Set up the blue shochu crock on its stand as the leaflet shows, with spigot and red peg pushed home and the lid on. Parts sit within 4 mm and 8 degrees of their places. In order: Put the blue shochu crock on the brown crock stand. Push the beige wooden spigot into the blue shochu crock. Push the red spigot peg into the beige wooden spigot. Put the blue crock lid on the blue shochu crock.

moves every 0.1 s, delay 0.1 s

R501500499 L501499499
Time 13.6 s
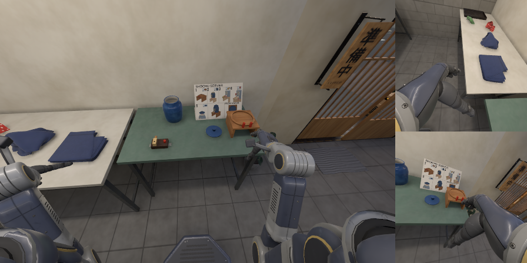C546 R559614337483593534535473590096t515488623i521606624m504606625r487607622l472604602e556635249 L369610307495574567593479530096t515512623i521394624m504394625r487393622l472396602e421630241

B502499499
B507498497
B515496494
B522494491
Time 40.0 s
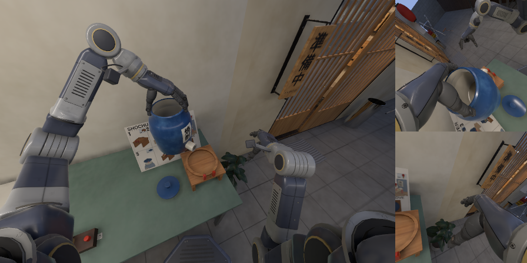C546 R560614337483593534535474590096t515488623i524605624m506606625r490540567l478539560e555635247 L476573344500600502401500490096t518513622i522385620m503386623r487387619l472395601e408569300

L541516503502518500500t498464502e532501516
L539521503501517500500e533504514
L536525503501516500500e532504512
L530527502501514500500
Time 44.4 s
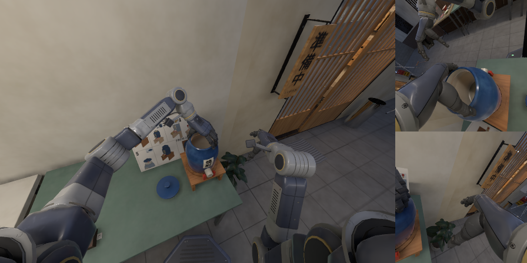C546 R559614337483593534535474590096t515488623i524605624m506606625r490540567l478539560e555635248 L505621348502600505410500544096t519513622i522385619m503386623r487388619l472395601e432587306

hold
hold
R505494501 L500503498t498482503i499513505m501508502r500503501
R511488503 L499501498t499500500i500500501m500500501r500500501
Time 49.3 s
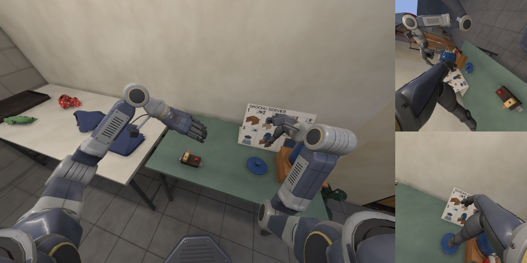C546 R576598344483593534535473590096t515488623i524605624m506606625r490540567l478539560e567628273 L489599342517589542410497543096t515532611i521375612m504374612r488374609l471381590e410592295

hold
hold
R498498496
hold
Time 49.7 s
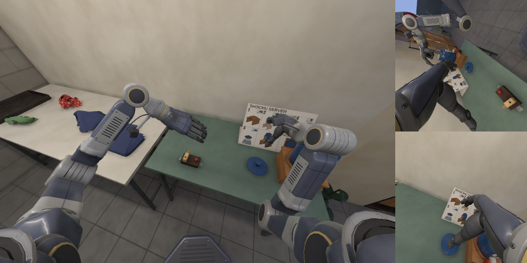C546 R575599343483593534535474590096t515488623i524605624m506606625r490540567l478539560e565628272 L489599341517589542410497543096t515532611i521375612m504374612r488374609l471380590e408592293

hold
hold
hold
hold
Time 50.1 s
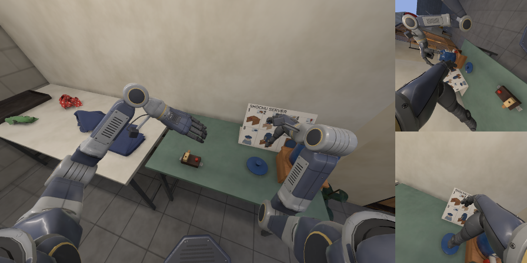C546 R576598343483593534535473590096t515488623i524605624m506606625r490540567l478539560e566628272 L489599341517589542410497543096t515532611i521375612m504374612r488374609l471380590e409592294

R491505500501498499500t500505501i500491501m500494500 L494494500
R481511502501496498500t500512501i500485501m500488500 L488488502
R470518505502494496500i500486500m500488500 L480482504
R461523507503491494500t500513500i500489500m500488500 L474477507
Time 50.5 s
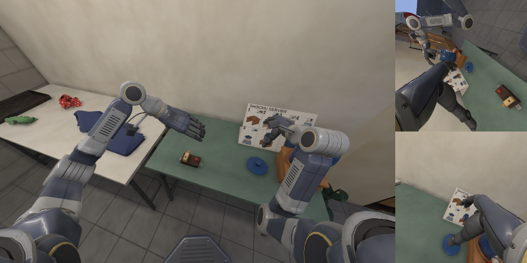C546 R572601344483593534532473591091t515493624i524596626m506601625r490540567l478539560e563630269 L486597342517589542410497543096t515532611i521375612m504374612r488374609l471380589e408591294

R457526507503488492500t500512500i500495500m500488500 L473476508
R457527507504486491500t500507500i500494500m500494500 L475478507
R460526505504485491500t500506500m500495500 L482483505
R464523504504485491500t500504500i500498500r500500499l501500499 L489489502
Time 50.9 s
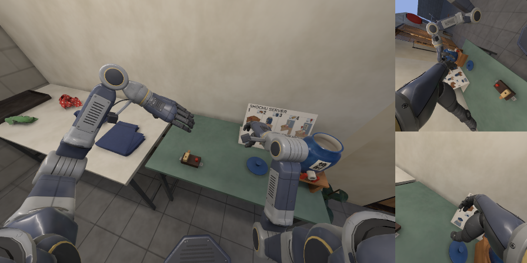C546 R554612348488593536512466593064t515508624i524586625m506586625r490540567l478539560e558634256 L475587346517589542410497543096t515532611i521375612m504374612r488374609l471380589e405585294

R467521504504485490500t500513499i499495500m500494499r500500497l501500498 L495494500
R470519503503485490500t500504500i500498500m500498500r500500499l500500499
R472518502503485490500t500498500i500501500r500500501l500500501
R473517502503485490500
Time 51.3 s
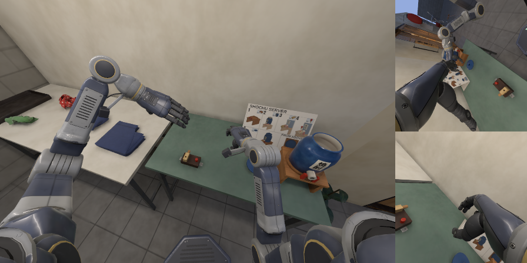C546 R539622350494592538485462591050t515517624i523581625m506582625r491540565l479539558e556635249 L472584347517589542410497543096t515532611i521375612m504374612r488374609l471380589e404584294

R474516501503485490500i500502500
R474516500502485490500
R475516500502485490500
R475516501502485490500
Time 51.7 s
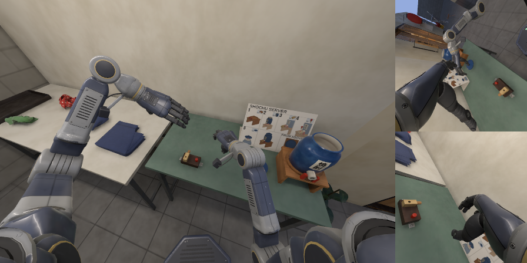C546 R527630351499591540459463583057t515511624i524583625m506583625r491540566l479539560e555635247 L472584347517589542410497543096t515532611i521375612m504374612r488374609l471380589e404584294

R474516501501485489500
R474516501501485489500
R473517500501485490500
R472519499501485490500
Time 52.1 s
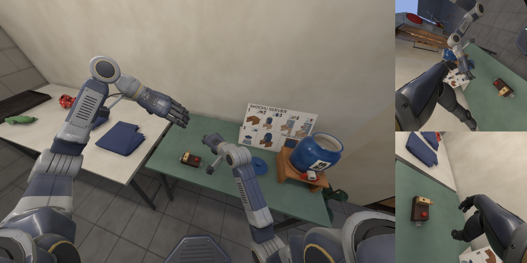C546 R516637352505590543435470570058t515511624i524583625m506583625r491540566l479539560e556635250 L472584347517589542410497543096t515532611i521375612m504374612r488374609l471380589e404584294

R469520500501485489500
R466522500500485489500
R464525500500486489500
R461529500500486489500
